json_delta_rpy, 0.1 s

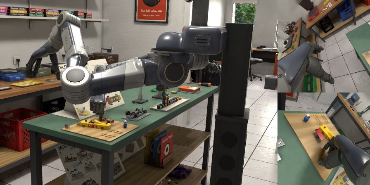R 518 -176 23, -1 3 -100, -34 94 3, 15, tips 15 25 124, 15 67 126, 6 43 75, -10 40 66, -21 39 60. L 585 176 275, 0 0 -100, -100 0 0, 96, tips 15 12 123, 21 -106 124, 4 -106 125, -13 -107 122, -28 -104 102. Base. Camera -180 1237 499, 33 -92 -21, -94 -34 4

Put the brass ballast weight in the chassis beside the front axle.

{"right": {"position": {"x": 0.0, "y": 0.0, "z": -0.5}, "grip": 0.10, "thumb": {"thumb_x": 0.1, "thumb_y": 1.6, "thumb_z": 0.0}, "index": {"index_x": 0.0, "index_y": -1.4, "index_z": 0.0}}}
